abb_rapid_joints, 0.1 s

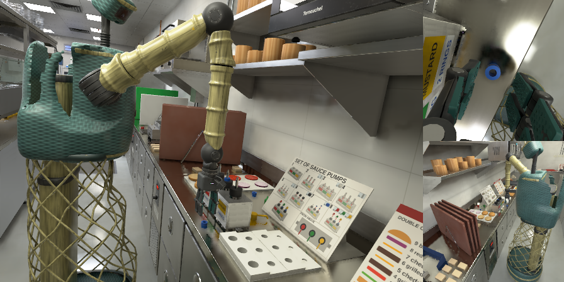R joints 129 18 -14 127 -30 0 84, 503 -402 71, 0 1 -100, -97 -22 0, 47. Torso joints 834. Base. Camera 242 -1396 544, 24 95 -19, 97 -23 11
MoveAbsJ [129.0,18.4,-13.9,127.3,-29.9,0.4,84.1], vmax, fine, tool0;
g_MoveTo 46.9;
Set_torso [833.8];
Set_base [0.0,0.0,0.0];

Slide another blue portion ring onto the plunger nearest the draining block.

MoveAbsJ [127.3,18.3,-13.6,126.5,-29.5,1.3,84.1], vmax, fine, tool0;
Set_base [0.2,0.0,0.0];
